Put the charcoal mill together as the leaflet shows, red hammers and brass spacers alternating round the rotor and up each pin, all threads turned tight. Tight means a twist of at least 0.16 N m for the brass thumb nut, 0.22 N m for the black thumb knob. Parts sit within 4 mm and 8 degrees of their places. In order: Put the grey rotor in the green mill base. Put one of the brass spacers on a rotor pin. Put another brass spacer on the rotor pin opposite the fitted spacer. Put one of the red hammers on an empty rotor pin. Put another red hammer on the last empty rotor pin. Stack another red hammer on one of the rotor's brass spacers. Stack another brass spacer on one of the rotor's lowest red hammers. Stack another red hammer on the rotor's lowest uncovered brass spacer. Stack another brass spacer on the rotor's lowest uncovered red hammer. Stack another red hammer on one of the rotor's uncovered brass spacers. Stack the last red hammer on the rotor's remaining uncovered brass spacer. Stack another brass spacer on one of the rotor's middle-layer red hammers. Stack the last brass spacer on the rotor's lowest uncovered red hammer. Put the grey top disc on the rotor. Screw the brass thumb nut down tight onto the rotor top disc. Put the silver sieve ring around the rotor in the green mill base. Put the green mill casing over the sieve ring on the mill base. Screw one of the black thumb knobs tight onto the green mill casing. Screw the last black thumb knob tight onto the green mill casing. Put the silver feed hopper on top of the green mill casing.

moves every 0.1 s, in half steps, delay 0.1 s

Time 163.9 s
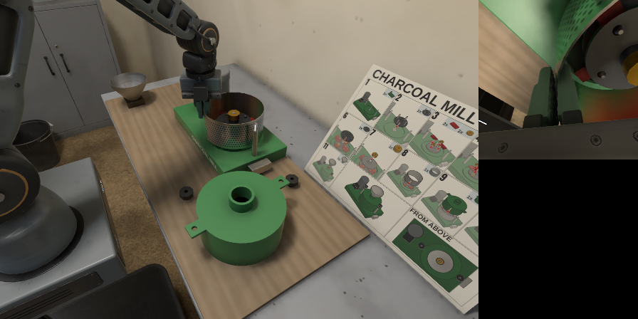C542 R477602405499600499600501503005e434504349

hold
R500500500502500498500
R500506502501502496500
R500508502
R500506502502500498500
R500506500
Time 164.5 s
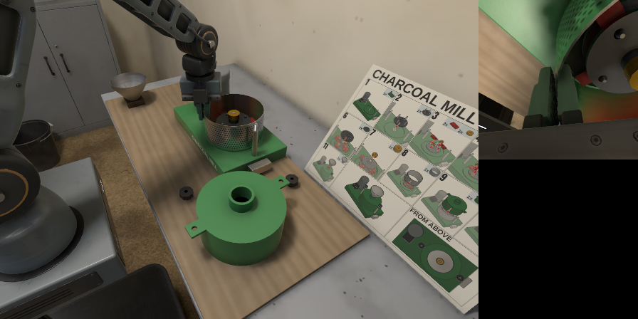C542 R477604405501600500600499502005e434505350

R500508498
R500506500500500498500
hold
hold
R500500500500500500540
R500500500500500500540
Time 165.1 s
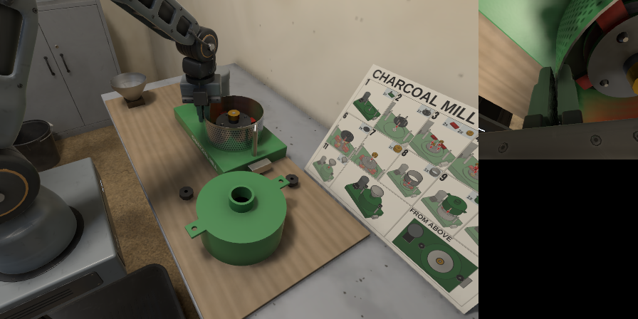C542 R477605405501600501600499503005e434505351

R500500500500500498540
R500500500500500498540
R500500500500500500540
R500500500500500500538
hold
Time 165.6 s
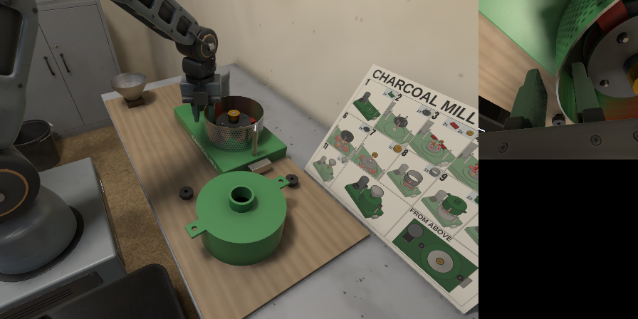C542 R477605405501600500600499503029e434505351

hold
hold
hold
R500496498
R500488498
